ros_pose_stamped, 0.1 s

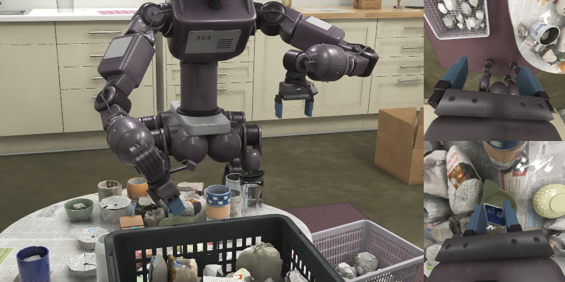R 802 -245 100, -8 46 -88, 98 18 0, 35. L 620 191 314, 0 0 -100, 0 -100 0, 94. Camera 2212 -496 769, -92 23 -31, 24 97 1
right_pose: {position: {x: 0.8018, y: -0.2451, z: 0.0998}, orientation: {x: -0.621, y: -0.745, z: -0.156, w: 0.186}}
right_gripper: {position: 0.0353}
left_pose: {position: {x: 0.6202, y: 0.1906, z: 0.3143}, orientation: {x: -1.000, y: 0.000, z: 0.000, w: 0.000}}
left_gripper: {position: 0.0940}

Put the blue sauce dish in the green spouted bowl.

right_pose: {position: {x: 0.8017, y: -0.2451, z: 0.0858}, orientation: {x: -0.621, y: -0.746, z: -0.156, w: 0.183}}
right_gripper: {position: 0.0297}
left_pose: {position: {x: 0.6201, y: 0.1907, z: 0.3146}, orientation: {x: -1.000, y: 0.000, z: 0.000, w: 0.000}}
